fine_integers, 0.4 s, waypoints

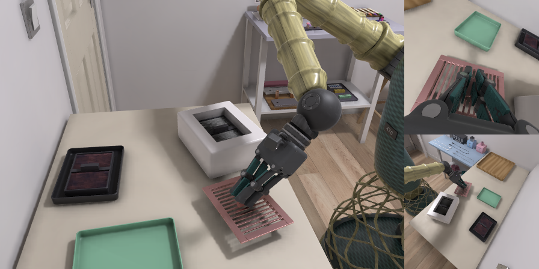R 690 260 866, 66 22 -72, 33 -95 1, 11. Camera 843 819 1392, -9 -83 -55, -99 11 0
68951,26035,86641,-27660,-4672,-11245,1095

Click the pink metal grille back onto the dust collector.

67494,17418,96791,-27683,-4559,-11250,0
